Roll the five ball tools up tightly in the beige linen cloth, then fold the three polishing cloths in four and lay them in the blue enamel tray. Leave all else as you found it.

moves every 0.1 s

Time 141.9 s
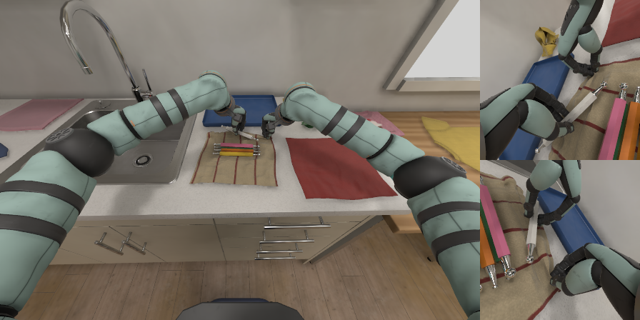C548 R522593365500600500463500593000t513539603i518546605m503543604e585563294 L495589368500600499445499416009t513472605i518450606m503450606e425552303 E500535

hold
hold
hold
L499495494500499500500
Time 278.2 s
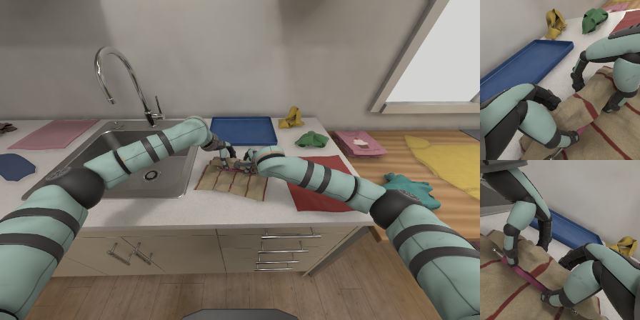C544 R502609358467593518511485598037t513515605i518564605m504565605e581581294 L487609362527593474461486409037t513484604i518435605m504435605e412568301 E500535

L499498497t501486497i499510498m500506499
Lt500492498i500508499
Rt499499500i500501500m500500501 L500499499499501500500t500498500m500503500
Rm499500500 L500499499t499502501i500501500
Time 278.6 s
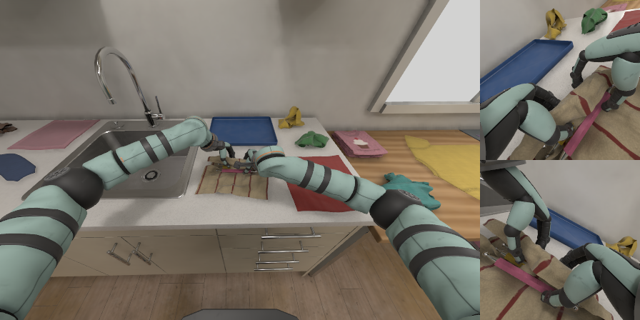C544 R502610358467593518511485598037t513514605i518564605m504565605e581581294 L487609361526593474461486409019t514473602i518443604m504440604e412568301 E500535

Lt499503501
Lt499503501i500500501
Rm500499500
hold
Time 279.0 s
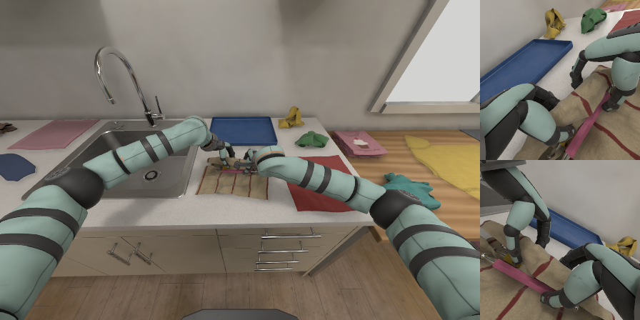C544 R502609358467593518511485598039t513513605i518565605m503566605e581581294 L487609361526593473460485410023t513477604i518442605m504441604e412568301 E500535

Rt499501499m501498500 Lm500501501
hold
Lt500501500
Rt500502500
